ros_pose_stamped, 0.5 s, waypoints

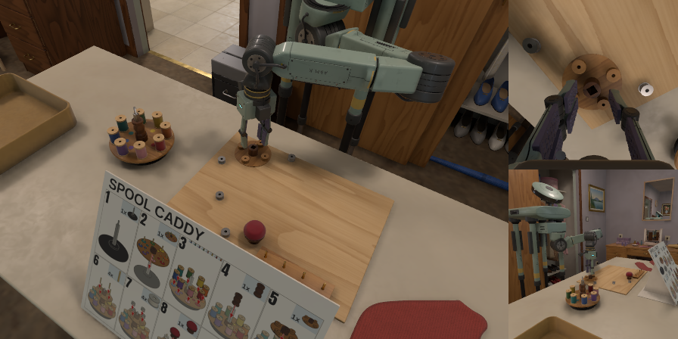R 551 -18 67, 0 -1 -100, 85 -53 1, 43. Base. Camera 1168 325 709, -60 -32 -73, -52 85 5
pose: {position: {x: 0.5512, y: -0.0176, z: 0.0674}, orientation: {x: 0.875, y: 0.483, z: -0.002, w: 0.004}}
gripper: {position: 0.0426}
base: {forward: 0.0000, left: 0.0000, turn_left: 0.000}

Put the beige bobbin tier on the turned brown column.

pose: {position: {x: 0.5503, y: -0.0172, z: 0.0407}, orientation: {x: 0.875, y: 0.484, z: -0.003, w: 0.002}}
